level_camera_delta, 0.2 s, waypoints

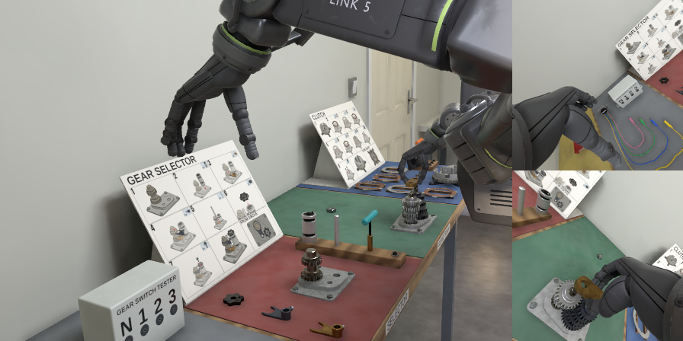R 416 385 1326, 0 100 0, -85 0 53, 23, tips 13 23 104, 20 58 105, 5 58 105, -9 35 47, -18 35 43. L -54 118 589, 0 100 0, 85 0 -53, 81, tips 13 10 103, 18 -89 104, 3 -90 105, -11 -90 102, -24 -88 86. Base. Camera 514, -1 24 97, 100 6 0

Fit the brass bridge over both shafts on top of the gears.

R501501499501499498486t502519493i499489497m500490496r500500500l500500500 L500500500500500500500 B500500500
